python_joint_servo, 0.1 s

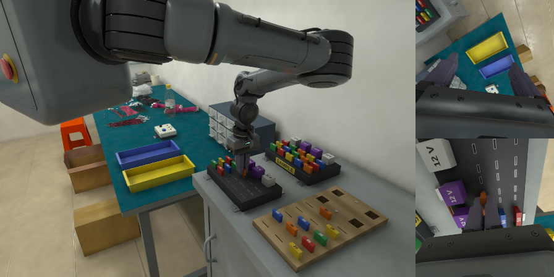R joints 75 37 -105 100 -69 -15 87, 427 -184 66, 0 0 -100, -91 42 0, 9. L joints 149 41 -121 139 -65 36 -152, 320 184 416, 0 0 -100, -42 91 0, 94. Torso joints 724. Base. Camera -226 -577 550, 69 57 -44, 62 -78 -3
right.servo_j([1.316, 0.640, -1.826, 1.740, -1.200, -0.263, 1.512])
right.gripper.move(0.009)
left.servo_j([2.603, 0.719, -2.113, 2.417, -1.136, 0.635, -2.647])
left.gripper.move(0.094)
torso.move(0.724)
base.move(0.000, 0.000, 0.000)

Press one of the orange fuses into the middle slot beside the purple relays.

right.servo_j([1.292, 0.630, -1.835, 1.714, -1.175, -0.279, 1.495])
right.gripper.move(0.000)
left.servo_j([2.605, 0.720, -2.113, 2.418, -1.138, 0.637, -2.648])
